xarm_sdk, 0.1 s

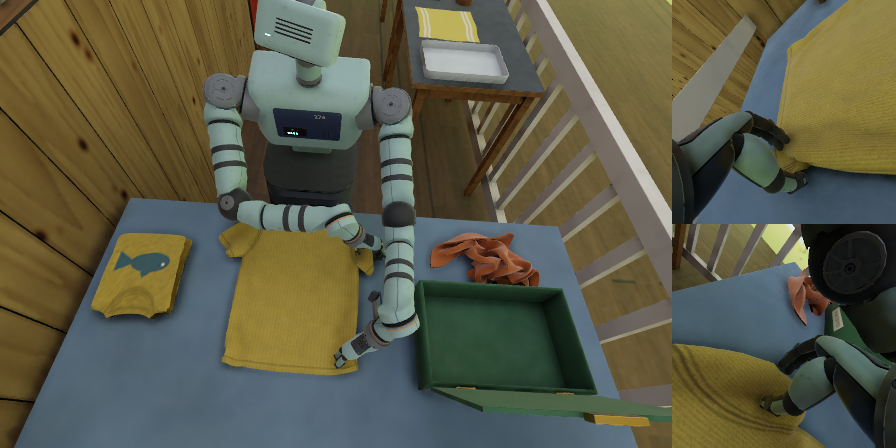R 419 202 819, 0 -1 -100, 8 100 -1, 42, tips 13 12 104, 18 66 105, 3 67 105. L 702 157 819, 0 0 -100, -58 81 0, 42, tips 12 -12 104, 18 -67 105, 3 -66 105. Base. Camera 875 85 1697, -53 2 -85, -5 100 5
right.set_servo_cartesian([418.8, 201.9, 819.5, -179.7, 0.1, 175.4])
right.set_gripper_position(439)
right.move_thumb(12.9, 12.4, 104.4)
right.move_index(17.8, 66.3, 104.8)
right.move_middle(3.1, 67.0, 105.1)
left.set_servo_cartesian([701.9, 157.4, 818.7, -179.8, -0.2, -144.6])
left.set_gripper_position(447)
left.move_thumb(12.3, -11.7, 104.0)
left.move_index(17.8, -66.9, 105.2)
left.move_middle(3.3, -66.5, 105.3)
base.move(0.0, 0.0, 0.0)

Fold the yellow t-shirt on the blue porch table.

right.set_servo_cartesian([419.1, 202.2, 817.8, -179.7, 0.0, 175.4])
right.set_gripper_position(436)
right.move_thumb(12.0, 12.4, 104.4)
right.move_index(17.9, 66.1, 104.8)
right.move_middle(3.1, 67.5, 105.0)
left.set_servo_cartesian([702.2, 157.0, 815.6, -179.9, -0.2, -144.6])
left.move_thumb(12.4, -11.0, 104.1)
left.move_index(17.7, -67.6, 105.2)
left.move_middle(3.3, -66.4, 105.3)
base.move(0.0, -0.1, 0.0)
